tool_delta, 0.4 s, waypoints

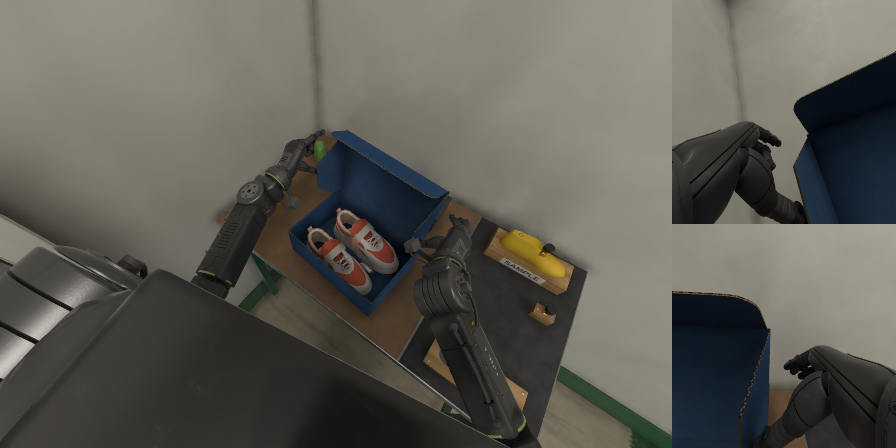R 218 524 317, -14 71 69, 84 -28 46, 81, tips 12 -10 103, 17 87 105, 3 90 105, -11 90 102, -24 88 86. L -38 495 527, 71 44 56, -6 82 -56, 61, tips 13 10 102, 13 -89 104, 5 -37 62, -8 -34 55, -18 -33 50. Base. Head 25 57. Camera 781, 0 84 54, 100 0 0

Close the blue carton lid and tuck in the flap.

R507504514524516519500t503502500i500502500m500499500r500501500l500500500 L510499502499502497501t500500500i500500500m500500500r500500499l501500499 B500500500
